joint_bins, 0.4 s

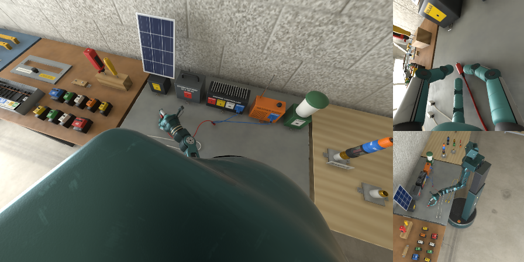R joints -57 -4 91 116 -24 65, 271 458 27, 16 83 -53, -10 -52 -85, 25, tips 0 -21 152, 18 10 152, -18 11 152. Torso joints 646. Base. Head 41 64. Camera 76 41 720, 33 29 -90, 66 -75 0

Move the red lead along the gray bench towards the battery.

128 128 133 119 130 138 43 128 128 128 128 128 128 128 128 128 128 128 128 128 128 128
